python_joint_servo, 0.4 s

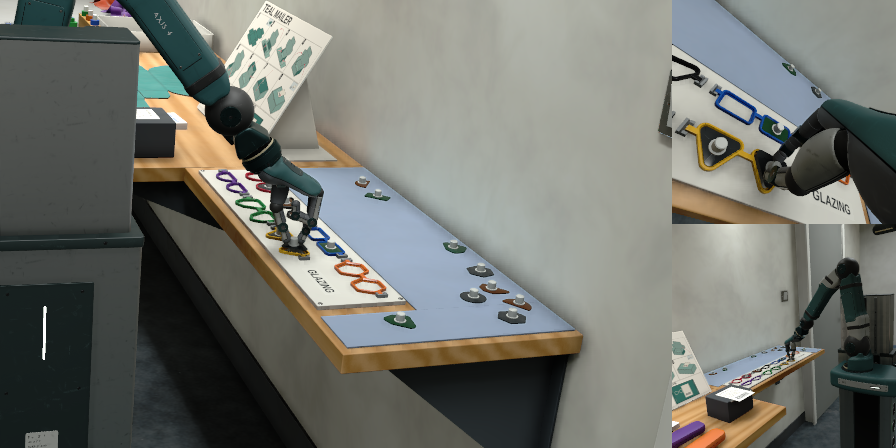R joints 103 1 140 0 0, -17 -411 32, -1 -4 -100, -22 -97 4, 2, tips 16 34 125, 16 57 126, 7 45 63. Torso joints 485. Base. Camera -1612 192 653, 87 -37 -33, -35 -93 11
arm.servo_j([1.792, 0.010, 2.440, 0.003, 0.003])
arm.gripper.move(0.002)
arm.move_thumb(0.016, 0.034, 0.125)
arm.move_index(0.016, 0.057, 0.126)
arm.move_middle(0.007, 0.045, 0.063)
torso.move(0.485)
base.move(0.000, 0.000, 0.000)

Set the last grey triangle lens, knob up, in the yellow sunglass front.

arm.servo_j([1.792, 0.024, 2.445, -0.019, 0.003])
arm.gripper.move(0.000)
arm.move_thumb(0.016, 0.034, 0.124)
arm.move_index(0.016, 0.057, 0.125)
